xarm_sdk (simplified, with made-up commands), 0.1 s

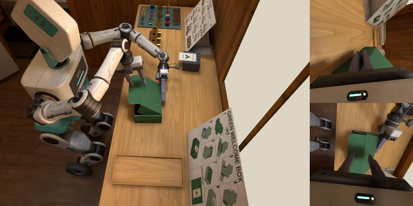R 449 19 181, 27 3 -96, 96 10 27, 56. L 588 32 45, 9 -88 -46, 5 -45 89, 14. Base. Camera 595 -702 1029, -4 58 -81, 99 11 2
right.set_servo_cartesian([449.4, 19.5, 181.5, 164.4, 0.0, 96.2])
right.set_gripper_position(373)
left.set_servo_cartesian([587.9, 32.3, 45.0, 117.2, -0.1, 6.0])
left.set_gripper_position(93)
base.move(0.0, 0.0, 0.0)

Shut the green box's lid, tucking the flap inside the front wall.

right.set_servo_cartesian([455.3, 19.9, 158.8, 165.1, 0.1, 96.2])
right.set_gripper_position(339)
left.set_servo_cartesian([587.7, 32.3, 45.0, 117.1, -0.1, 6.0])
left.set_gripper_position(94)
